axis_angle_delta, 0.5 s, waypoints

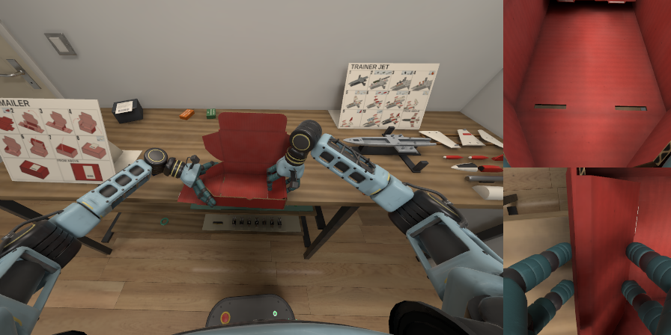R 472 -134 857, 2 16 -99, 13 98 16, 41, tips 18 -18 132, 19 39 131, -19 38 131, -19 -19 132. L 503 89 842, -10 -86 -50, -99 12 1, 112, tips 18 90 117, 19 -78 123, -19 -78 123, -19 79 123. Base. Head -4 48. Camera 127 -6 1342, 67 -4 -74, -7 -100 0

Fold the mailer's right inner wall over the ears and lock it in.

right position: 0.2 0.5 -0.6; rotation: -0.99 0.16 -0.01 5.8; gripper: 1.5; thumb: 0.0 0.8 -0.4; index: 0.0 -1.4 -0.1; middle: 0.0 -1.4 -0.1; ring: 0.0 1.1 -0.5
left position: -0.1 -0.1 -1.3; rotation: -0.06 0.03 -1.00 0.3; thumb: 0.0 0.0 0.0; index: 0.0 0.5 0.2; middle: 0.0 0.9 0.4; ring: 0.0 -1.0 0.5
base: 0.0 0.0 0.0
